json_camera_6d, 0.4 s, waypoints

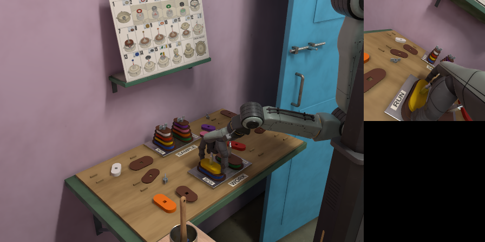R 113 154 1244, -6 91 40, -66 -34 67, 61, tips 20 1 149, 20 107 150, 8 54 75, -13 52 67. Base. Camera 777, -2 -89 -46
{"arm": {"position": [0.113, 0.154, 1.244], "rotation": [-0.745, 0.225, -0.627, -0.663, -0.341, 0.666], "gripper": 0.061, "thumb": [0.020, 0.001, 0.149], "index": [0.020, 0.107, 0.150], "middle": [0.008, 0.054, 0.075], "ring": [-0.013, 0.052, 0.067]}, "base": [0.000, 0.000, 0.000]}

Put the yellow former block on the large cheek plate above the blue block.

{"arm": {"position": [0.113, 0.152, 1.243], "rotation": [-0.746, 0.225, -0.627, -0.663, -0.341, 0.666], "gripper": 0.064, "thumb": [0.020, -0.002, 0.148], "index": [0.020, 0.110, 0.150], "middle": [0.008, 0.053, 0.076], "ring": [-0.013, 0.052, 0.067]}, "base": [0.000, 0.000, 0.000]}
